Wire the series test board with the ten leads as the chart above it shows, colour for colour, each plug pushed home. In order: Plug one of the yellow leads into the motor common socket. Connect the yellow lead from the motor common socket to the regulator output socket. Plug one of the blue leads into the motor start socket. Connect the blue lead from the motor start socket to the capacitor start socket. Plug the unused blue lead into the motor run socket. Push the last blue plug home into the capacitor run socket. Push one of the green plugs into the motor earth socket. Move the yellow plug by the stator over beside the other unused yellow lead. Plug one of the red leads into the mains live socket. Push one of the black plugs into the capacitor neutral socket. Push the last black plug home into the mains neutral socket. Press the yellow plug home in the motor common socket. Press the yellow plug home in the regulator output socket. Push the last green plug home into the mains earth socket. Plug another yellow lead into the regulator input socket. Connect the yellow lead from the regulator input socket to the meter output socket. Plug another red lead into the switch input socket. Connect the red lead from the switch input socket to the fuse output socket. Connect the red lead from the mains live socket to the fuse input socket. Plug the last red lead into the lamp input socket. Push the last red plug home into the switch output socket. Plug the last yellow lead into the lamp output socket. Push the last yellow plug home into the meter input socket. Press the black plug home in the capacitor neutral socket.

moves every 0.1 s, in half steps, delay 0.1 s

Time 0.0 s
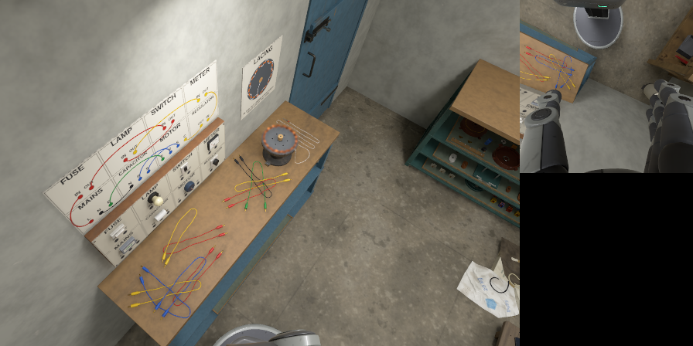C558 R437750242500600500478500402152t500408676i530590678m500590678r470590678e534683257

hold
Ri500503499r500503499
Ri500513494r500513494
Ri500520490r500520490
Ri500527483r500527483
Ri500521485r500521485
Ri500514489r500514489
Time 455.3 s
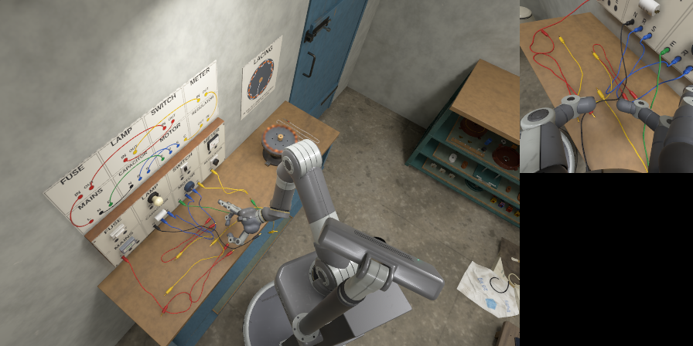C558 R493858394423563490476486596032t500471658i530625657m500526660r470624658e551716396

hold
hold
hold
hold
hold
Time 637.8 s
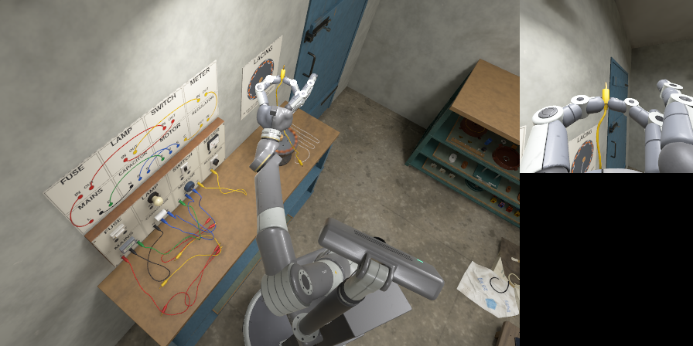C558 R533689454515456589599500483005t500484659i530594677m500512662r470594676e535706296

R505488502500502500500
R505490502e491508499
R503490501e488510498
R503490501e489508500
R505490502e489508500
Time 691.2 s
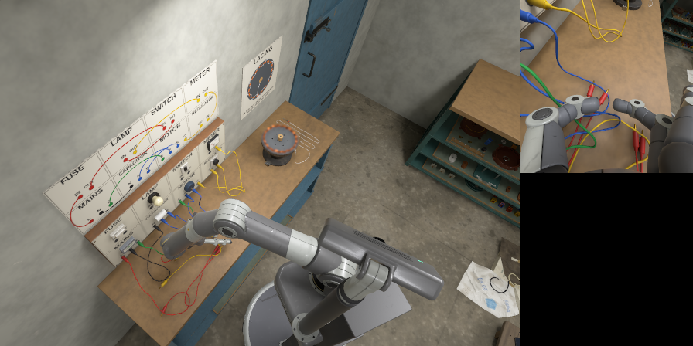C558 R469875406540567563589486458020t500477658i530624657m500520660r470625656e500748358

R499518496
R499508498
hold
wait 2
Rt500501500m500498500r500499501
Rt500505498i500496504m500493497r500495504
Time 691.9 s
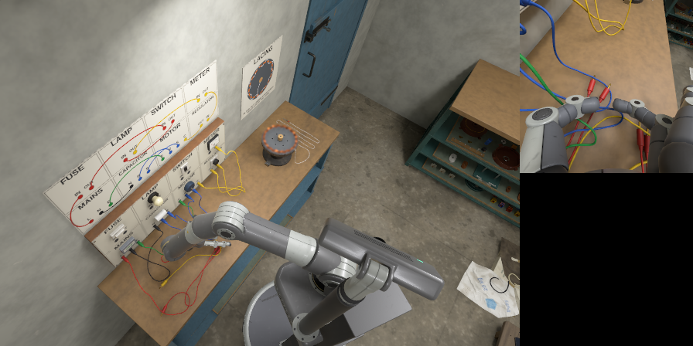C558 R469879405540568562590486458020t500477658i530624657m500520660r470625656e498751358

Rt500502499i500499500m500497499r500499501
Rt500505498i500496503m500493497r500495504
Rt500499501i500503498m500503502r500502498
Rt500499501
hold
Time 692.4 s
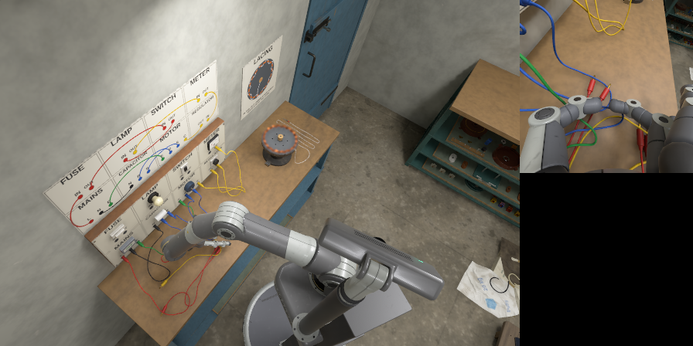C558 R469879405540568562590486458012t500481657i530623658m500516659r470622659e498751358

Rr500502499
hold
R501500504502502499500
R506500509503504497500
R509500518505508496500
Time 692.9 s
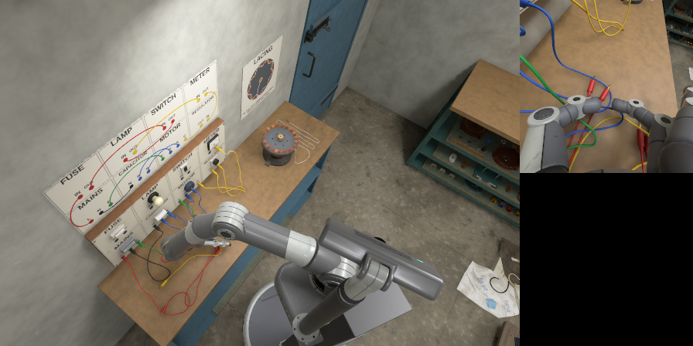C558 R469879406541567562589486457016t500480657i530625657m500519660r470625657e498752358

R514502529509514494500
R516510530509514494500
R510524520507510495500
R503530507
R499532498
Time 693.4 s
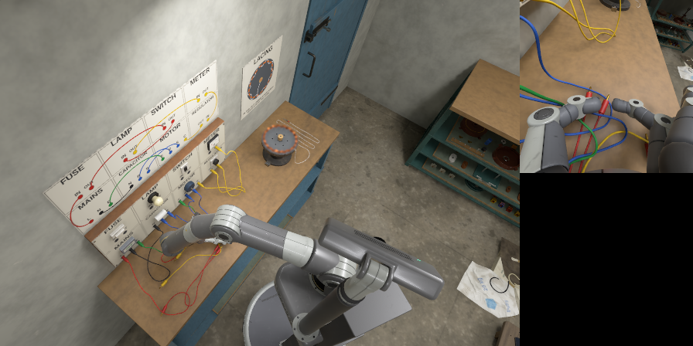C558 R472883412550561561583485447016t500480657i530625657m500519660r470625657e497760359

R496528495
R498524494500500500500
R499518496t500500501
R499512498
R502510499t500499502
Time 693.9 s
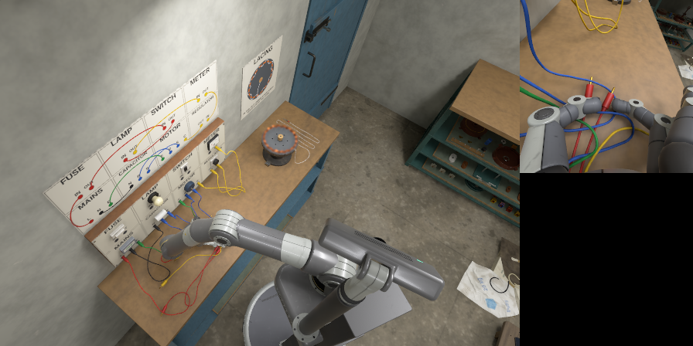C558 R471888411550561562583486447015t500480657i530625657m500519660r470625657e495767359

Rt500498502
Rt500497502
hold
hold
Rt500503501m500495500
Rt500504501
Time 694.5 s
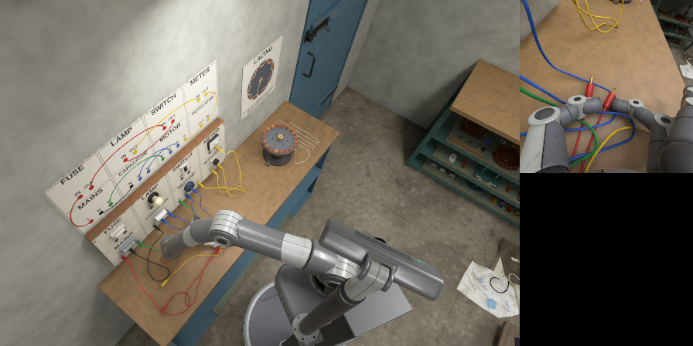C558 R471888411549561562584486447015t500481657i530625657m500518660r470625657e495767358

Rm500495500
Rt500503501m500495500
Rt500498501m500499500
Rt500505498i500497503m500490495r500498502
Rt500511494i500493506m500481488r500494505
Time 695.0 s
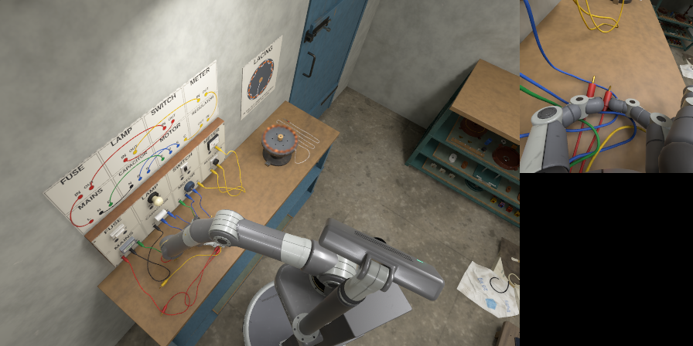C558 R471888411549561562584486447007t500483657i530625657m500513661r470625657e495767358

Rt500515491i500493506m500476483r500491507
R507502502i500492506m500475483r500492506
R510492505t500516491i500492506r500492506
R512484508i500492506r500492506
R511480511i500492505r500492505
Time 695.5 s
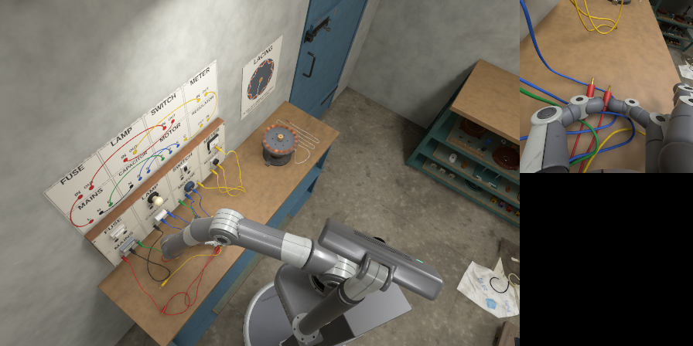C558 R472887411550561562583486447006t500484658i530613666m500512660r470614665e495766359

R507482508t500514492i500492505m500479488r500492505
Rt500512493i500492505m500486493r500492505
Rt500510494i500492505m500490496r500492505
Rt500511493i500493504r500492505
Ri500497502r500494503
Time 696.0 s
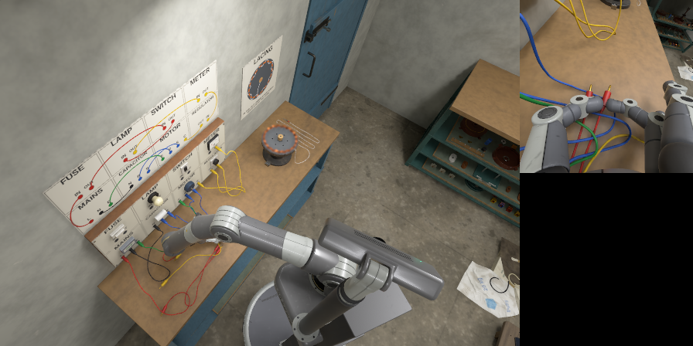C558 R474884413550561562583485447004t500483660i530601674m500509659r470602673e496762360

R503498501
R506496504500498500500
R514490509503496501500i500501499r500498501
R522484513503494501500
R526480518503490501500
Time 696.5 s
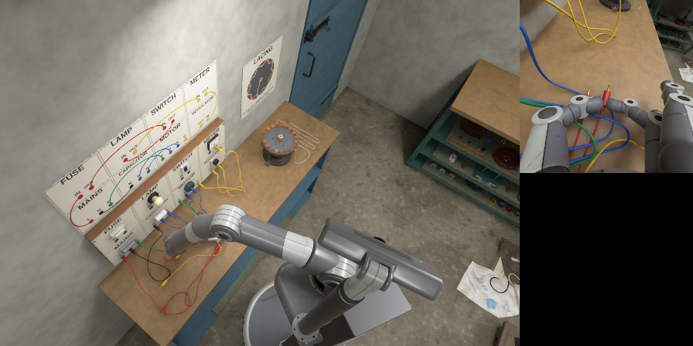C558 R476883414548560563585486449004t500483660i530600675m500510659r470596676e497760360

R534478521505488502500i500499500m500489494r500499500
R538478521505488502500
R540480521504486500500i500497501r500499500
R544484519504484500500i500497501
R550488517504480500500i500496501
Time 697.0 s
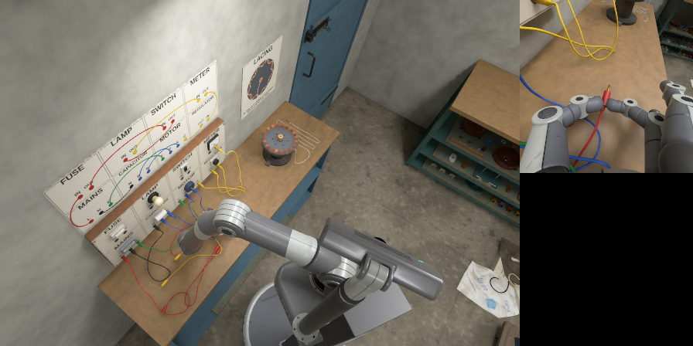C558 R485877420539558571591489459004t500483660i530598675m500510659r470594676e500749359

R553492516502478499500
R553492516502476499500t500512493m500488494
R552494516502478499500t500511493m500489494
R548494513502480499500t500512493m500488494
R539496511502484499500t500511493m500489495e504490500
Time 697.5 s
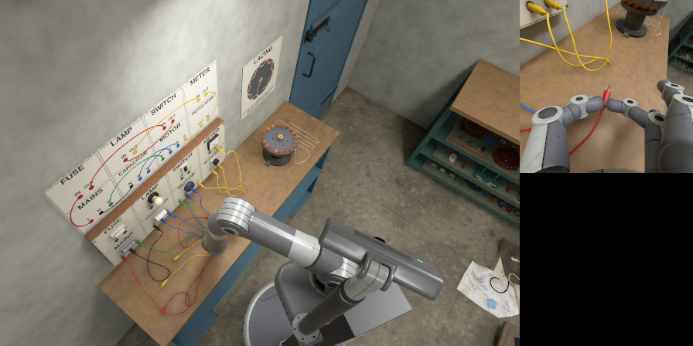C558 R499875425523556579597490479004t500483660i530594676m500510659r470594676e502741357

R524498506502490499500
R512498504m500489494
R505498502500498500500
hold
hold
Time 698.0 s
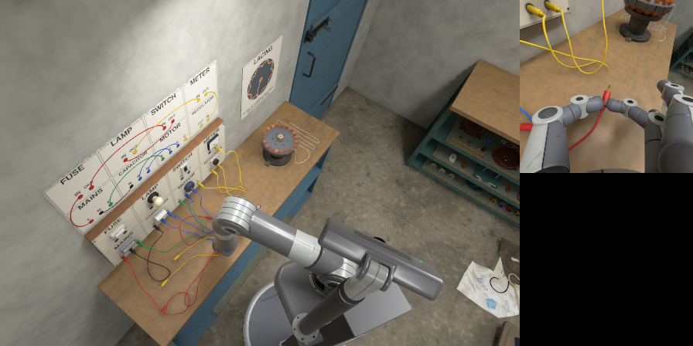C558 R504875426517556581599490486004t500483661i530594676m500510659r470594676e503739357

hold
hold
hold
hold
hold
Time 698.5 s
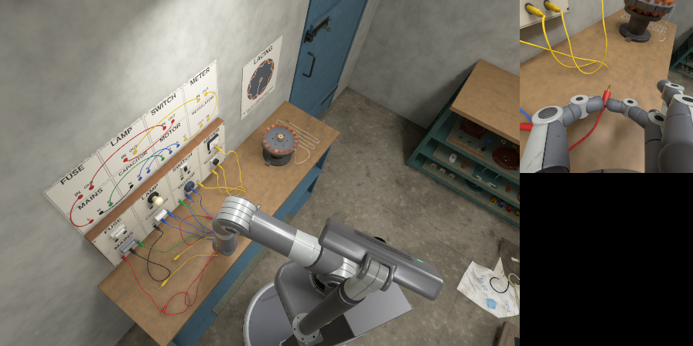C558 R504875426517556581598490486004t500483661i530594676m500510659r470594676e503739357

hold
R502502499
R502508499499498498500
R500518500497496497500
R500530500497496497500
R501538502495494498500
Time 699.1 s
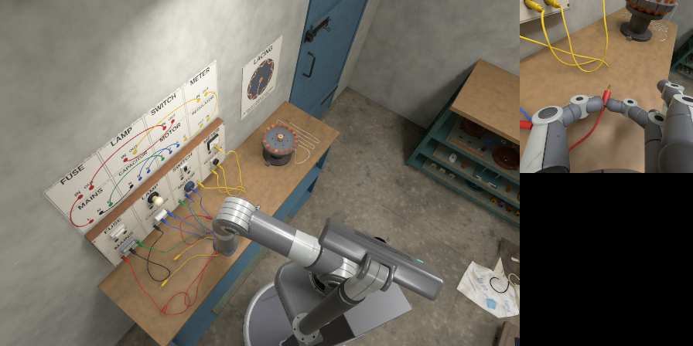C558 R504877426517556581599488488004t500483661i530594676m500510659r470594676e502740357

R500538500494494496500
R500536500494494496500t500512492m500488493
R500530500t500511493m500489495
R500520500
R502518499t500512492m500486493
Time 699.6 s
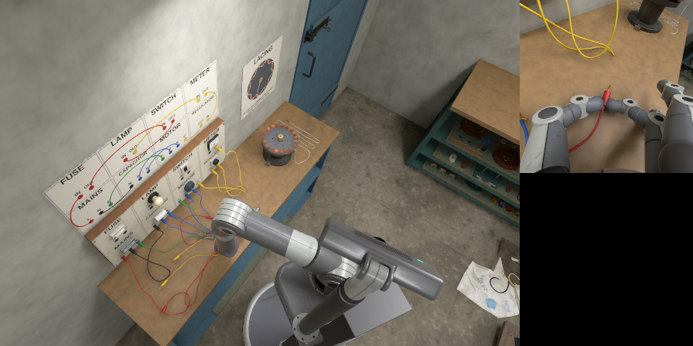C558 R504886427515559579598484493004t500483661i530594676m500510659r470596676e500748360

R504516499t500514491m500484491r500498501
R504514500t500515490m500482489
Rt500517488m500480487
Rt500518487m500478485
Rt500519487m500477485
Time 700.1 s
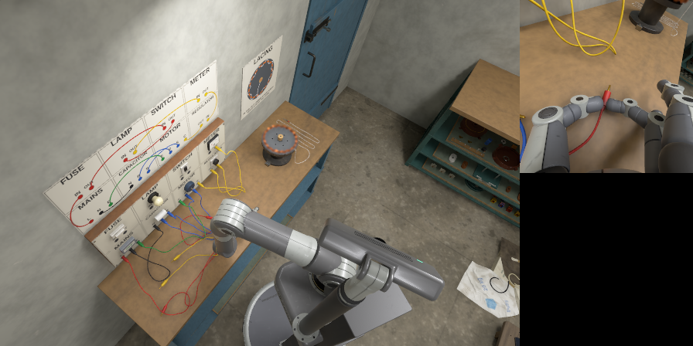C558 R503888427517559579598480493004t500483661i530594676m500510659r470597675e500749360

Rt500515490m500482490r500498501
Rt500505497m500494497r500499500
Rt500499500m500501501r500500501
Rt500498499m500503500r500500501
R506510498t500496499m500504500
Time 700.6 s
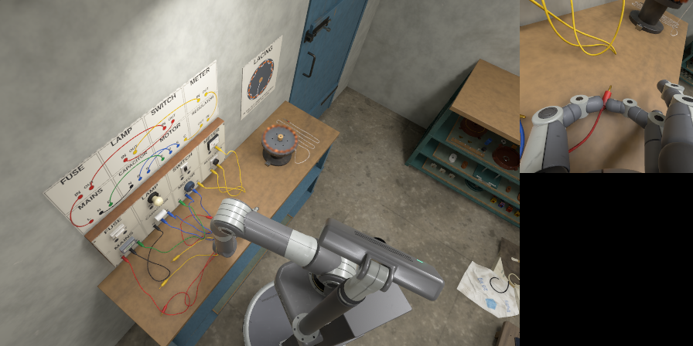C558 R503888427517559579598480493004t500482661i530594676m500509659r470598674e500749360

Rt500495500m500505500r500499500
Rt500496499i500514493m500506501r500507496
Rt500499498i500520489m500505501r500520487
Rm500504501r500518489
Rt500501499i500514490r500519486
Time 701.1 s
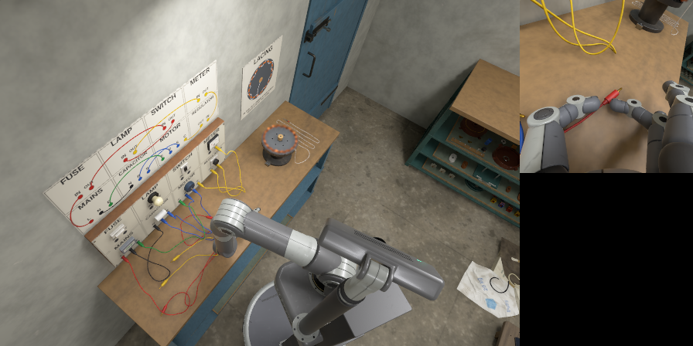C558 R504888426517559579598481493015t500478659i530606670m500516659r470607670e500750360

Rt500501499i500511492r500517485
Ri500509493r500511489
Rt500501499i500506495r500501499
hold
Rt500502500
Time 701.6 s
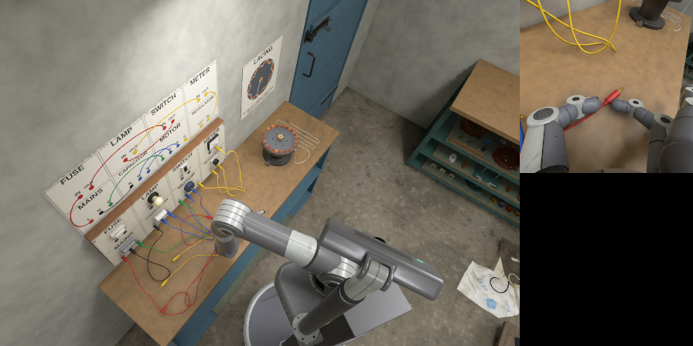C558 R504889426515559579599485493017t500479658i530623658m500518660r470626655e499750360

Rr500499500
hold
Rr500501499
Rr500498501
hold
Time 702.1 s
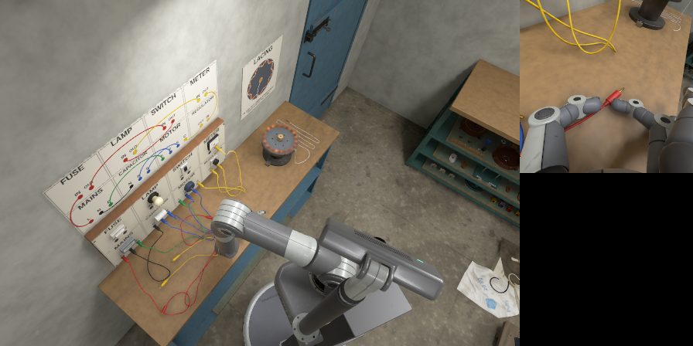C558 R504889426515559579599485493015t500480658i530624657m500518660r470621660e499750360

R501498502
R501492502t500499500r500505496
R498484501500502500500r500507494
R498478501500506500500r500507494
R500478500501514502500r500505495
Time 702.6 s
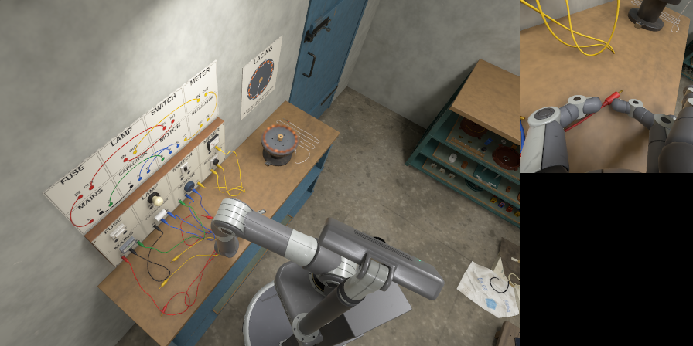C558 R504887426516559579598484492015t500480658i530624657m500518660r470620661e500748360

R501486502502524499500r500503497
R499494503502532499500
R499500503502536499500r500504496
R501500502502536499500
R501500502501536497500
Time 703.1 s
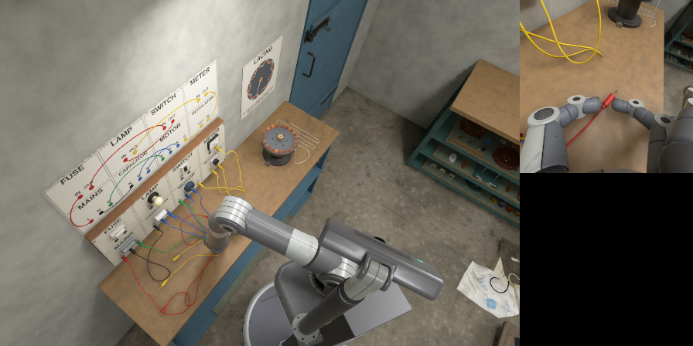C558 R504884427534558574594485469016t500479658i530624657m500518660r470622659e501748362

R501500502501536497500
R499500503502536499500
R501500504502534499500
R501502504500532500500
R503508503500526500500
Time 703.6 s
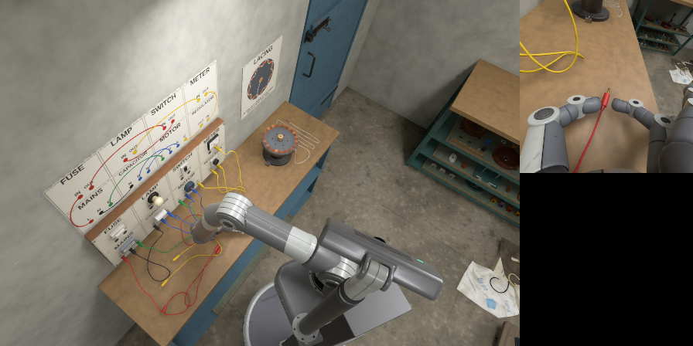C558 R505883427558557559578485439016t500479658i530624657m500518660r470622659e501754368

R505516507502516499500
R507520506502508499500
R504520505
R503518503
R503512501
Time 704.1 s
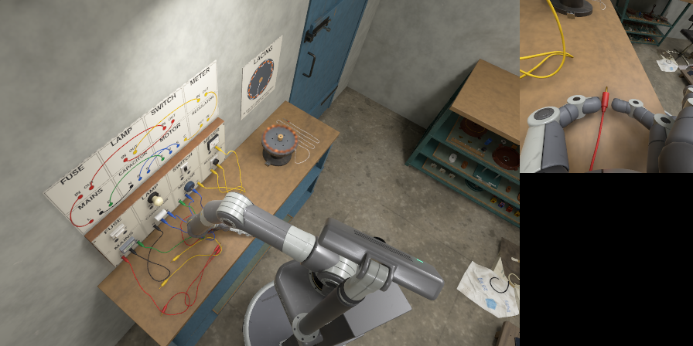C558 R506888428566556550568485428016t500479658i530624657m500518660r470622659e501761372

hold
R500504500r500503497
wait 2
Rt500505500m500495500
Rr500502498
Rm500495500
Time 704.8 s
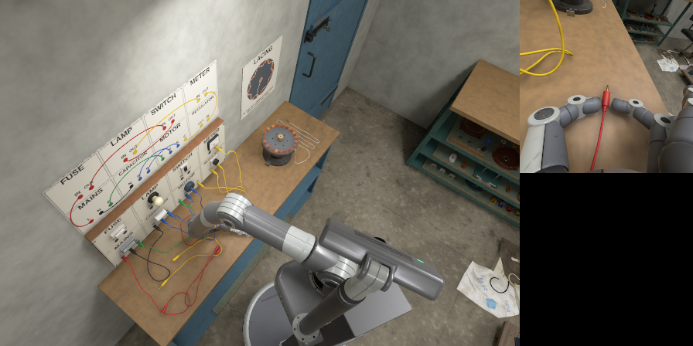C558 R506889428565557550568485428014t500480657i530624657m500517660r470622659e501762372

Rt500504500m500495500
Rm500495500
Rt500500499m500497498
Rt500506496i500496504m500488492r500499501
Rt500512492i500493506m500479486r500496504
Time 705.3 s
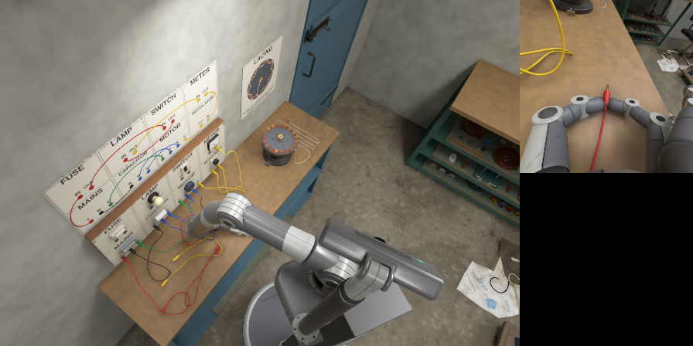C558 R506889428565557550568485428006t500484658i530624657m500513661r470622659e501762372

R500500500t500514491i500493506m500476484r500492506
R502492499t500515491i500492506m500475484r500490508
R502486499500500500500i500492506m500475483r500492506
R500484500i500492506r500492506
R500486500t500513492i500492505m500479486r500492505
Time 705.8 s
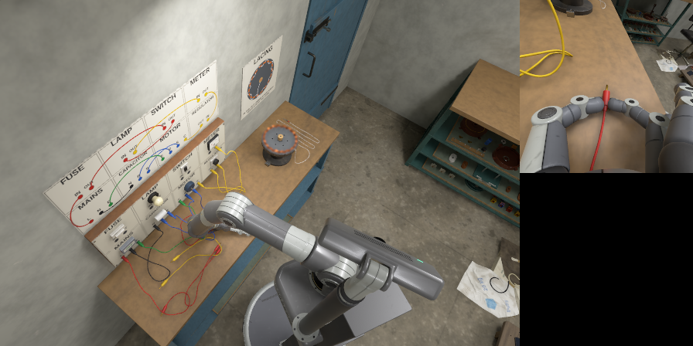C558 R506887428566557550568484428005t500484658i530614665m500512661r470614666e501761372

R500492500t500510494i500492505m500484490r500492505
Rt500508496i500492505m500488493r500492505
Ri500492505r500492504
Ri500493504
R503498503500498500500
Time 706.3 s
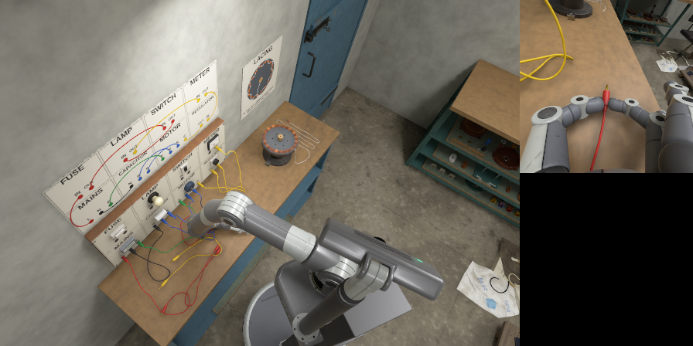C558 R506886428566557550568485428005t500484658i530602673m500512661r470603673e501759372

R509494507502496499500i500499500m500487492r500496502
R518490512504494500500i500499500r500495502
R528484521507490502500
R535478529507484502500i500497501
R538474532509482501500e507468497
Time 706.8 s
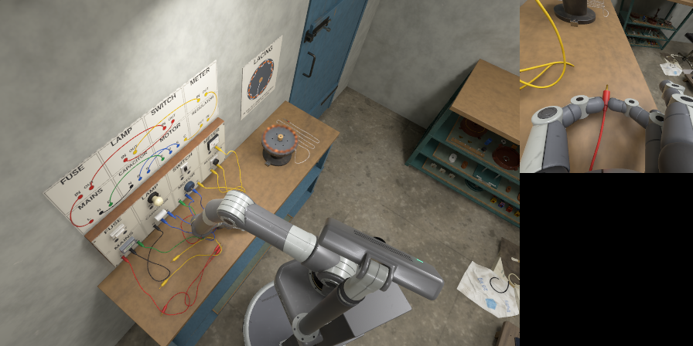C558 R510883431563555555572487431005t500484658i530598675m500512661r470595676e502756371

R542472535511482500500t500509495m500485491
R542472535509484501500t500507496i500499500m500487492
R542470535508486499500t500508495m500486491
R541466538510486498500t500507496m500487492
R541464540513488499500
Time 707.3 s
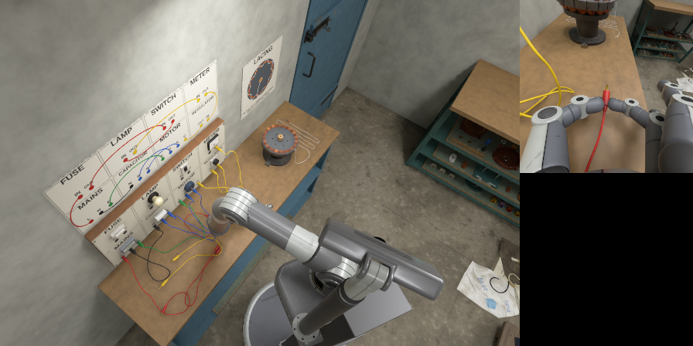C558 R521876441553550569582492443005t500484658i530594676m500512661r470594676e504747369

R539460540513490499500
R538458541512492497500
R538460541512492497500
R538460541512492497500
R539458539512492497500t500508495m500486491
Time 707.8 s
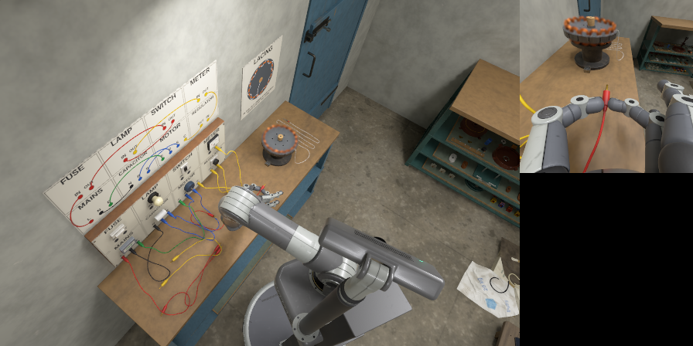C558 R531865453546541579587497451005t500484658i530594676m500512661r470594676e505743368

R536456537512492497500t500507496m500487492
R531454535512492497500e510484505
R526448533513494495500
R521442532515496494500
R515442528515496494500
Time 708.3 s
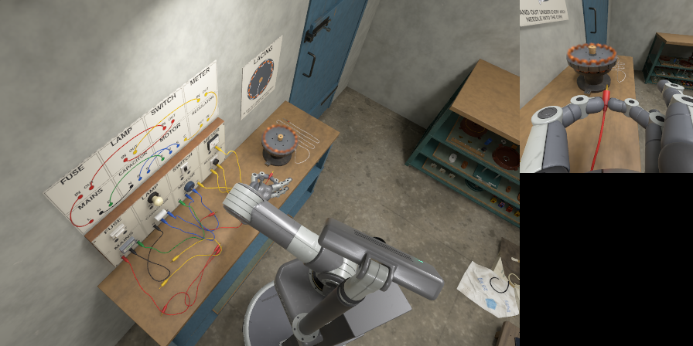C558 R541852464541531586590500457005t500484658i530594676m500512661r470594676e507738368

R515442526514496492500
R515440528514496492500
R518440529515496494500
R517442528515496494500
R514446525513498495500
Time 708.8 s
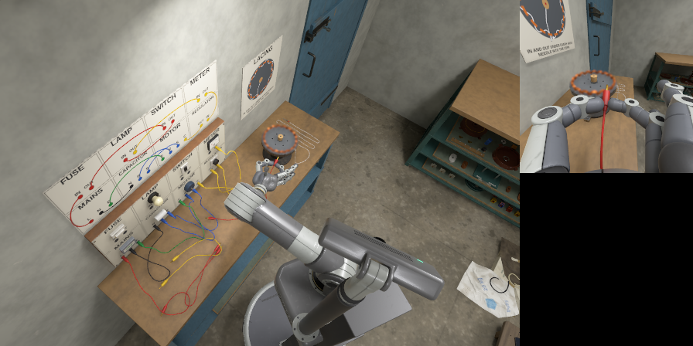C558 R545835472539517591592500461005t500484658i530594676m500512661r470594676e508735366

R510456520511498496500
R508470514509498494500
R506484509
R501492504
R501496502502500499500
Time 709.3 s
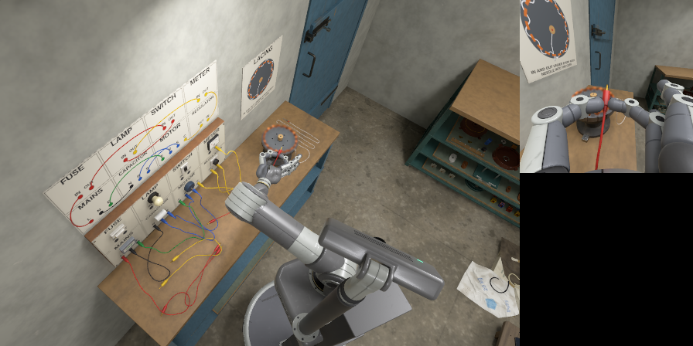C558 R547824477538507592593499462005t500484658i530594676m500512661r470594676e509733366

hold
hold
hold
hold
hold
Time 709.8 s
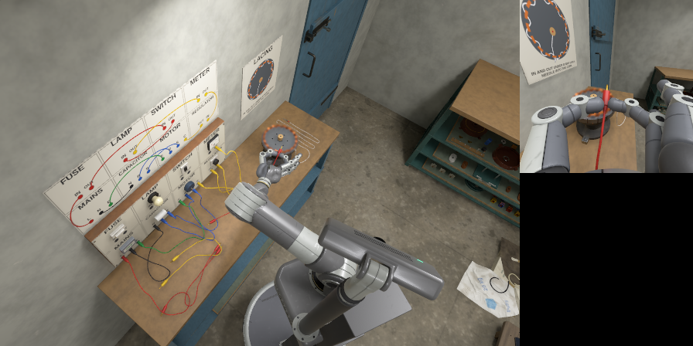C558 R547824477538507592593499462005t500484658i530594676m500512661r470594676e509733366

R495490493503498501500
R489478487506496500500
R477460479509494496500e498484473
R468444472513492495500e500476461
R463432465517490493500t500508495m500486491
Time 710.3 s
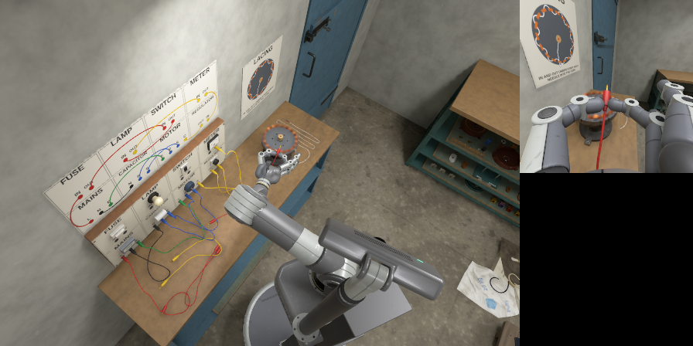C558 R544819475535502594594500465005t500484658i530594676m500512661r470594676e509731362

R459426462519488493500t500510494m500484489
R458424463519488495500t500511493m500481487
R458424463519488495500t500513493m500479486
R458424463522488496500t500514492m500477484
R459424462522488496500t500516490m500475481
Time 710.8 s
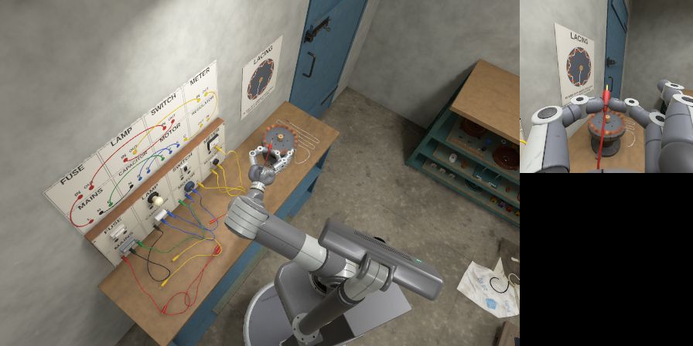C558 R533798464524486596597500476005t500484658i530594676m500512661r470594676e510723347

R457428461520488496500e510478453
R454432460518490497500m500475482e513478456
R452438454516490498500e511480453
R447446448514490497500e513480450
R444454445512490497500e517480450
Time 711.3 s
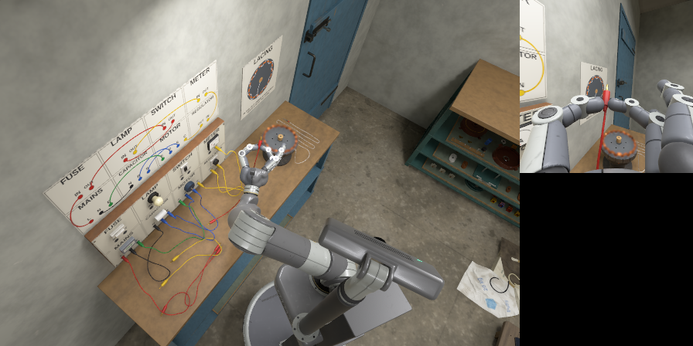C558 R520778453513470595599500487005t500484658i530594676m500512661r470594676e514716334

R443456443511490500500e520480453
R443458443509490501500
R443460443508490499500
R445460442508488499500
R443458443509488501500
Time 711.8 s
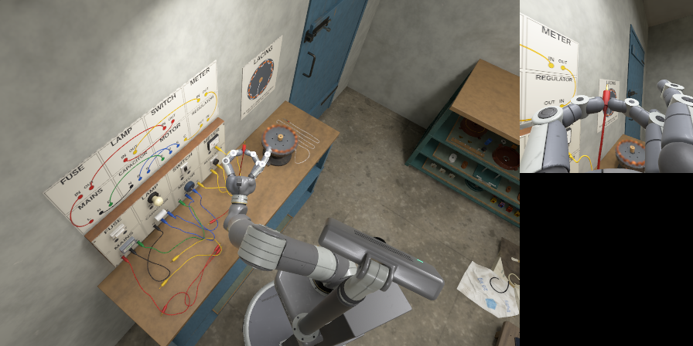C558 R505766436503463593600500497005t500484658i530594676m500512661r470594676e521709321

R447458446509490501500
R451458451508492499500
R461456460506494500500
R471454470504496500500
R485450482
